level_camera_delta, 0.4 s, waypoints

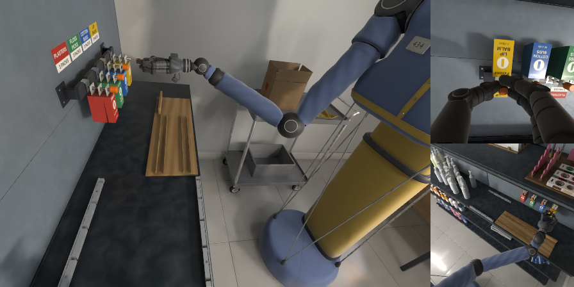R -277 331 915, -97 1 -22, 22 1 -97, 3, tips 0 -14 175, 15 2 173, -15 21 179. Base. Camera 583, 9 63 77, 99 -14 0

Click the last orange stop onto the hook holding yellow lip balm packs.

R497497499499500503498t500513495i500500500m500479492 B500500500
